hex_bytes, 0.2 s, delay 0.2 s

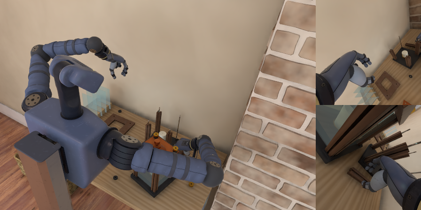R 206 1093 987, 8 96 27, -91 -4 40, 38, tips 15 20 124, 24 73 126, 6 73 126, -10 40 66, -21 39 59. L -151 711 1168, 5 100 3, -77 6 -63, 38, tips 15 -21 124, 24 -73 126, 6 -73 126, -10 -40 66, -22 -39 59. Base. Camera 1994, 4 61 79, 100 -7 0

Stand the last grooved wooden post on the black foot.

80A7FE82780080080099B8008008008008008008008008008008008008008008008008008008008008009BE800800800800800800800800800800800800800800800800800800
